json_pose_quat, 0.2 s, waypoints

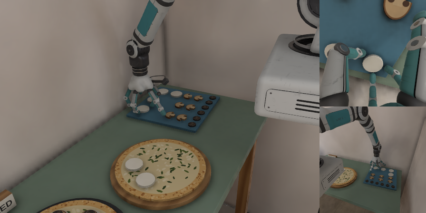R 649 -183 25, 0 0 -100, 60 80 0, 64, tips 0 -40 142, 113 -37 129, 23 32 142, -23 32 142, -113 -37 129. Base. Camera 107 694 574, 41 -78 -47, -89 -44 -5
{"arm": {"position": [0.649, -0.183, 0.025], "rotation": [0.002, -0.316, -0.949, 0.000], "gripper": 0.064, "thumb": [0.000, -0.040, 0.142], "index": [0.113, -0.037, 0.129], "middle": [0.023, 0.032, 0.142], "ring": [-0.023, 0.032, 0.142], "little": [-0.113, -0.037, 0.129]}, "base": [0.000, 0.000, 0.000]}

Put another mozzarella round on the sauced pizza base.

{"arm": {"position": [0.649, -0.183, 0.021], "rotation": [0.001, -0.316, -0.949, 0.000], "gripper": 0.063, "thumb": [0.000, -0.039, 0.142], "index": [0.113, -0.036, 0.129], "middle": [0.024, 0.032, 0.142], "little": [-0.114, -0.037, 0.128]}}
